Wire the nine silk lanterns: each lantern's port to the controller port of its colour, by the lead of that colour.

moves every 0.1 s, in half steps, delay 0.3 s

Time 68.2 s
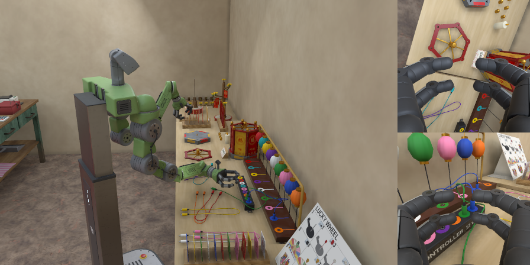C520 R551722683575498434434500425022t519481631i518519630m482519630r482481630e458699667 L478676829534586539580452536028t518522631i518478631m482478631r482522631e419674763

R495480491510510518500
R490480491517514532500
R485486494524516547500
R476494504533514559500
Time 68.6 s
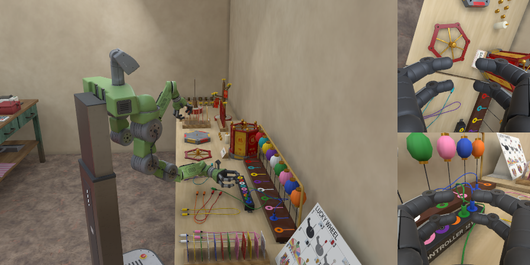C520 R551721682574499433433500426022t519481631i518519630m482519630r482481630e458699667 L478676829534586539580452536028t518522631i518478631m482478631r482522631e419674763

R469500515539510565500
R462508526542506566500
R459514533544502567500
R455520543547496564500
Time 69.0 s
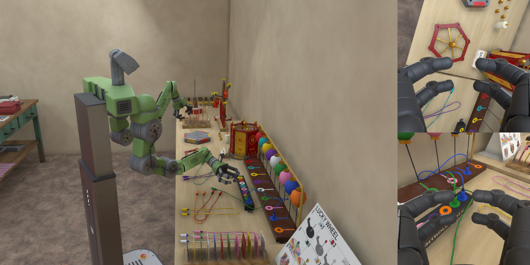C520 R547720682561533429427489432022t519481631i518519630m482519630r482481630e459693667 L478676829534586539580452536028t518522631i518478631m482478631r482522631e419674763

R456526551552490560500
R460534556557486555500
R467538558561484549500
R477542550555484538500
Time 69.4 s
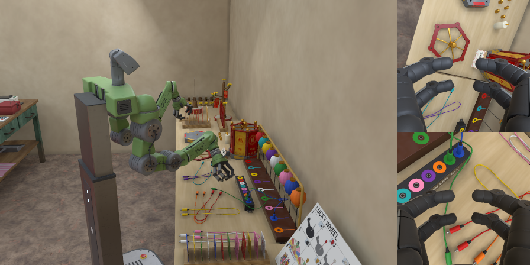C520 R539723688537573442434477429022t519481631i518519630m482519630r482481630e463684668 L478676829534586539580452536028t518522631i518478631m482478631r482522631e419674763

R486544539545484527500
R491546522528490514500
R496540508
R497524499
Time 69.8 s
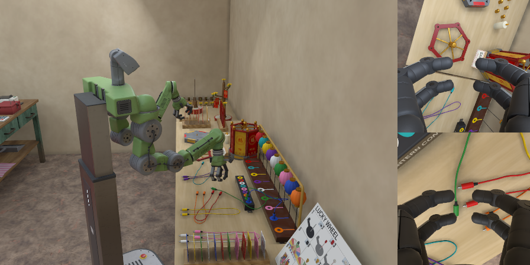C520 R530733703505599485452489413021t519481631i518519630m482519630r482481630e467685665 L478676829534586539580452536028t518522631i518478631m482478631r482522631e419674763

hold
hold
hold
R501500502500506500500
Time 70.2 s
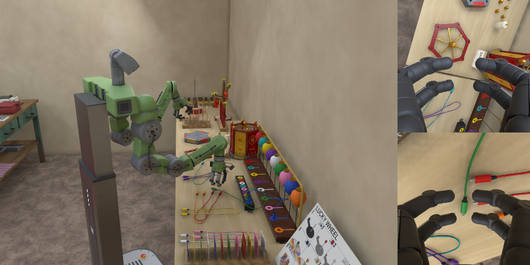C520 R528740707499600497457497410021t519481631i518519630m482519630r482481630e467690664 L478676829534586539580452536028t518522631i518478631m482478631r482522631e419674763

R502504506500512500500
R503514508500514500500
R501524508500514500500
R501528504
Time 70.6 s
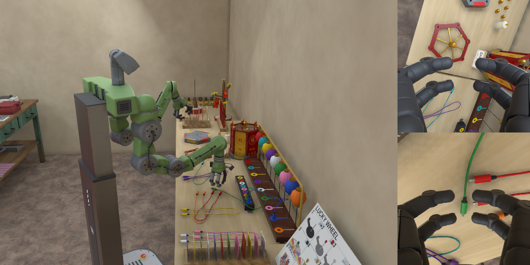C520 R528741707499600497455497411021t519481631i518519630m482519630r482481630e467690664 L478676829534586539580452536028t518522631i518478631m482478631r482522631e419674763

R498530501
R499524498
R500518500
R503512503
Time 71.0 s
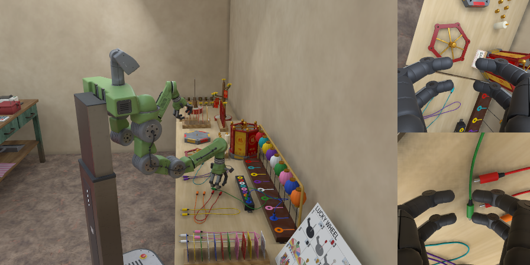C520 R529745708498600497447496415021t519481631i518519630m482519630r482481630e468692665 L478676829534586539580452536028t518522631i518478631m482478631r482522631e419674763

R504512507
R506512511m500503504
R506512513m500504505
R506512511m500505506
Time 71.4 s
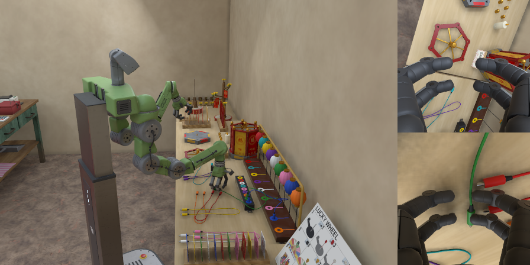C520 R529749709498600497447497415021t519481631i518519630m482516627r482481630e469694665 L478675829534586539580452536028t518522631i518478631m482478631r482522631e419674763

R505512509m500507507
R505512509m500508508
R504512507m500509508
R498514501m500510508
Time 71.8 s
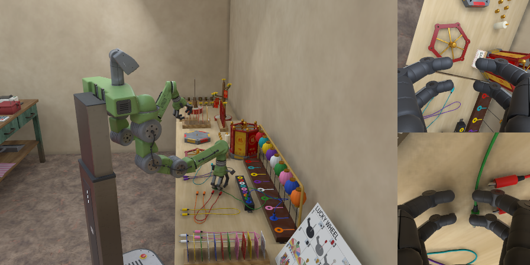C520 R531749712498600497447497415021t519481631i518519630m482515626r482481630e471693668 L478676829534586539580452536028t518522631i518478631m482478631r482522631e419674763

R493516492
Rm500508507
Rm500509507
Rm500510508
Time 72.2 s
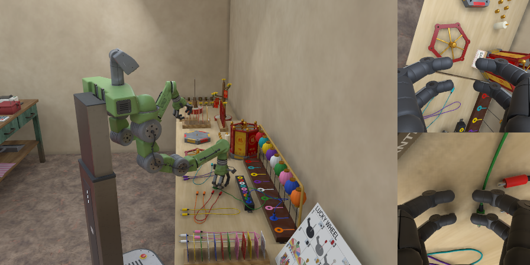C520 R533749715498600497447496415021t519481631i518519630m482517629r482481630e473692669 L478676829534586539580452536028t518522631i518478631m482478631r482522631e419674763

hold
R493514492m500511508
R493506492
R492494488m500512507
R476478466
